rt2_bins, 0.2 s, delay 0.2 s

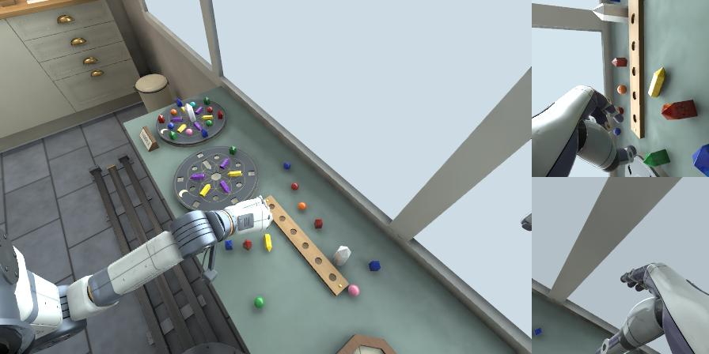R 641 -63 395, 0 0 -100, 100 0 0, 96, tips 15 -12 123, 21 106 124, 4 106 125, -13 107 122, -28 104 102. L 436 285 63, 42 57 -71, -81 58 -2, 23, tips 15 -20 124, 15 -73 125, 7 -44 74, -10 -40 66, -21 -39 60. Camera 276 11 632, 35 49 -79, 81 -59 -1

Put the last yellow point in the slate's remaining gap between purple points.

0 128 128 128 128 128 128 0 128 128 128 128 128 128 128 128 128 128 128 128 128 128 128 126 113 118 128 128 134 193 128 128 128 128 128 128 128 128 128 128 128 128 128 128 128
